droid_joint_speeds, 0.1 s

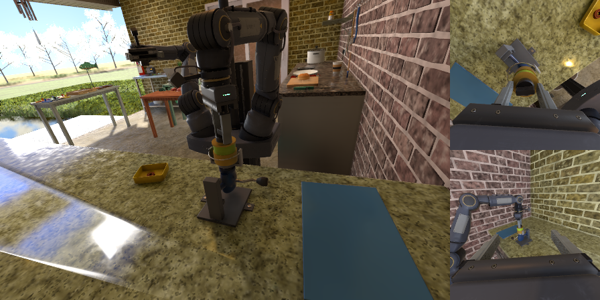R joints -6 -40 -20 118 49 67 95, 283 -216 391, 62 78 -9, 79 -62 4, 110. L joints -14 33 -6 62 -16 88 -36, 550 206 194, 0 0 -100, -71 -70 0, 49. Torso joints 577. Base. Camera 968 417 385, -80 -40 -45, -40 91 -11

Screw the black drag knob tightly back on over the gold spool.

[0.00, 0.00, 0.00, 0.00, 0.00, 0.00, 0.00, 0.00, -0.25, 0.03, -0.40, 0.02, 0.17, -0.06, 2.07, 0.55, 0.000, 0.000, 0.000, 0.00]
